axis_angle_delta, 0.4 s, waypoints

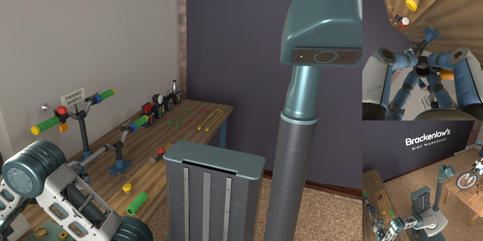R -258 -520 950, -92 -4 -38, 1 -100 8, 27, tips 0 -23 157, 24 0 157, 0 22 158, -22 0 157. Base. Camera 381 168 1570, -83 -38 -42, -41 91 -2

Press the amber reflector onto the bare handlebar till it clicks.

position: -0.6 -2.2 0.0; rotation: 0.83 0.46 0.30 24.5; gripper: 1.2; thumb: 0.0 0.7 -0.3; index: -1.2 -0.2 -0.5; middle: 0.1 -1.3 -0.6; ring: 1.1 -0.2 -0.5
